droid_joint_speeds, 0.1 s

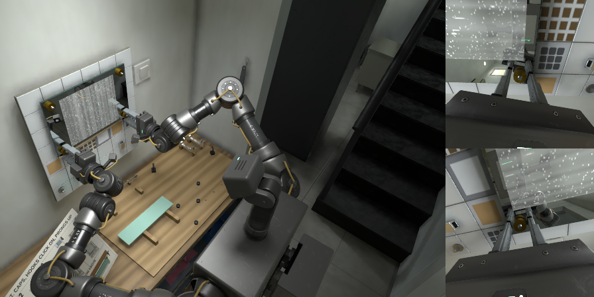R joints 124 21 -128 109 -48 -67 -98, 718 -190 460, 100 -5 0, 0 0 100, 35. L joints 80 23 -78 102 17 -74 -39, 731 81 461, 100 -5 0, 1 20 -98, 35. Torso joints 763. Base. Camera -57 506 1315, 31 -64 -70, -84 -54 12

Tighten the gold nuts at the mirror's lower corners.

[-0.05, 0.05, 0.04, -0.01, 0.06, -0.04, -2.18, 0.68, 0.00, -0.01, -0.02, -0.03, 0.01, 0.01, 0.01, 0.68, 0.005, 0.000, 0.000, 0.00]
